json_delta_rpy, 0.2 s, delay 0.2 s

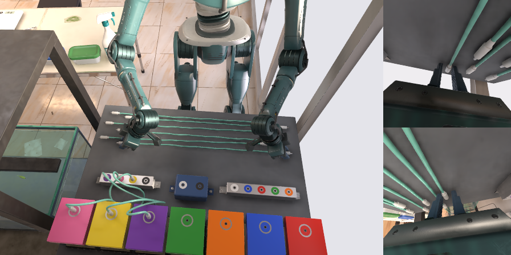R 425 -371 17, -6 -57 -82, 99 -11 1, 22. L 483 234 16, 6 57 -82, -99 10 -1, 23. Base. Camera 907 -117 881, -53 1 -85, 3 100 -1

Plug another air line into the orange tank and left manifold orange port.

{"left": {"position": {"x": -0.7, "y": 0.1, "z": 0.3}, "rotation": {"roll": 0.2, "pitch": 0.0, "yaw": 0.1}, "grip": 0.20}}
